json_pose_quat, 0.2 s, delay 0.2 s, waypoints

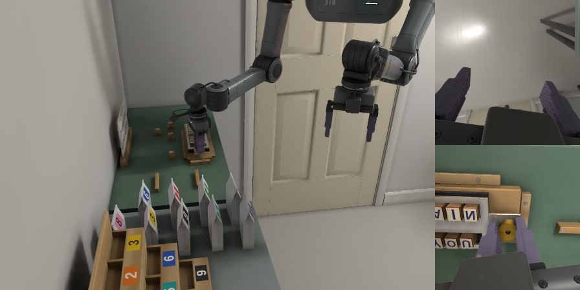R 351 -477 60, 0 0 -100, 80 60 0, 23. L 565 29 291, 0 0 -100, 0 -100 0, 94. Base. Camera 1543 -15 773, -83 -27 -48, -30 95 -2
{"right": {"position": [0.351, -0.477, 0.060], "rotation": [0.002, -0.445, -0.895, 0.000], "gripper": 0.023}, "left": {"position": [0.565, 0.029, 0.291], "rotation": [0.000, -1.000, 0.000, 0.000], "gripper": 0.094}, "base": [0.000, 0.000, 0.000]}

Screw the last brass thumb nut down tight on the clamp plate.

{"right": {"position": [0.351, -0.479, 0.060], "rotation": [-0.002, -0.477, -0.879, 0.001], "gripper": 0.033}}
